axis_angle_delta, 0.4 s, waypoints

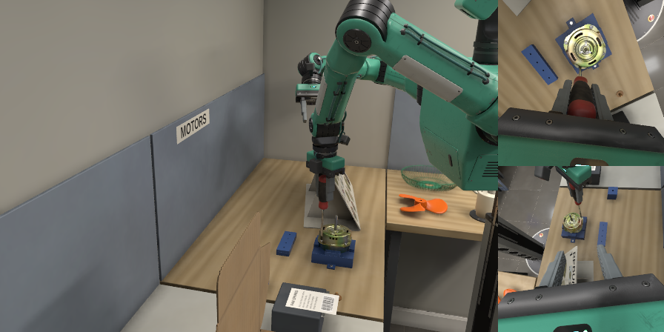R 434 -316 1213, 0 68 -74, 100 0 0, 50. L 431 -57 1051, -5 -2 -100, -54 84 1, 29. Base. Camera 660 1187 1563, -1 -95 -32, -100 1 0

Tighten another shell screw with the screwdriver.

right position: 0.0 0.0 0.0
left position: 0.0 0.2 -0.2; rotation: 0.01 0.02 -1.00 53.8; gripper: 0.0
base: 0.0 0.0 0.0
